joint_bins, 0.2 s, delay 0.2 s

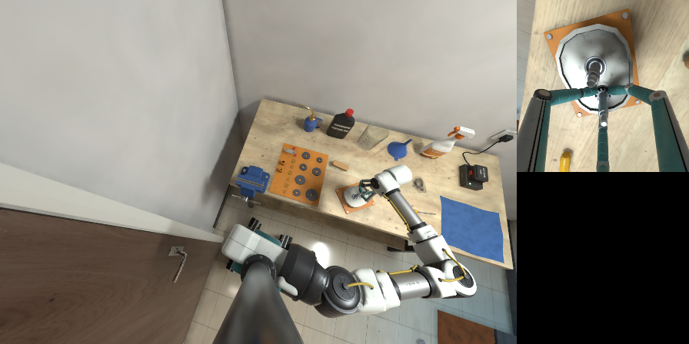R joints 67 62 -83 108 74 -80 45, 536 -352 49, 2 -1 -100, 100 2 2, 19, tips 0 -16 198, 14 8 199, -14 8 199. Torso joints 497. Base. Camera 25 16 1096, 32 17 -93, 46 -89 -1

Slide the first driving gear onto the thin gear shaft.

134 131 133 133 134 119 129 33 128 126 128 130 129 129 125 130 129 128 128 128 128
